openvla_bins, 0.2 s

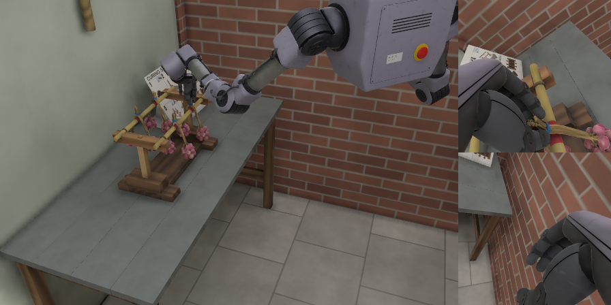R 564 -383 1882, 2 84 55, -47 -48 74, 30, tips 15 24 124, 22 69 125, 5 69 125, -13 70 122, -33 70 110. L -155 -215 1787, 4 82 58, -27 56 -78, 15, tips 15 -31 125, 22 -59 126, 5 -61 126, -11 -54 122, -30 -55 109. Base. Camera 1121, -3 -83 -56

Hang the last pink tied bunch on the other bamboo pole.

128 128 128 128 128 128 80 128 128 128 128 128 128 128 128 128 128 128 128 128 128 128 133 112 112 128 128 128 80 128 133 128 129 122 128 128 122 128 127 119 128 127 121 129 128 128 128
